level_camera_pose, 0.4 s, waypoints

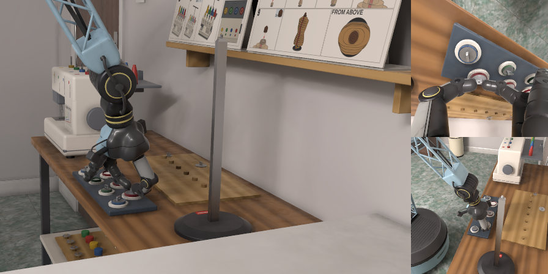R -153 387 1214, 11 94 31, -78 -11 62, 9, tips 0 -17 157, 30 119 162, 0 15 159, -30 115 164. Camera 418, 1 21 98, 100 -4 0
R462597554511594531422489562009t500500500i500500500m500500500r500500500

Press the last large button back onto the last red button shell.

R462594554511594531422489562015t500497500i500504496m500503500r500507495
